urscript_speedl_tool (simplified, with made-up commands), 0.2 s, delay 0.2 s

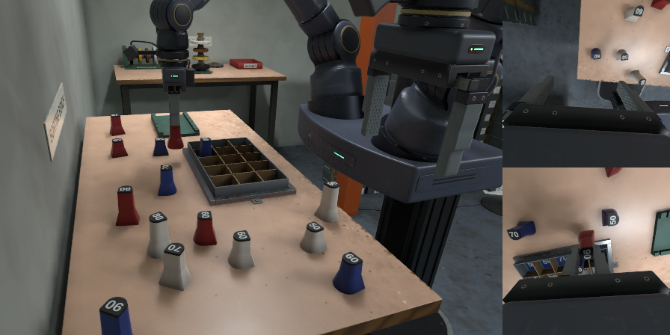R -165 254 826, -1 100 -1, -24 0 97, 22. L 177 135 388, 0 100 0, -35 0 94, 110. Base. Camera 364, 2 41 91, 100 -5 0

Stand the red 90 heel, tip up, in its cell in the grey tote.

right: speedl(in_tool([-0.151, -0.023, -0.004, 0.03, 0.01, -1.49]), a=5)
right: rq_move(254)
left: speedl(in_tool([0.000, 0.000, 0.000, 0.00, 0.00, 0.00]), a=5)
left: rq_move(0)
set_base([0.000, 0.000, 0.00])
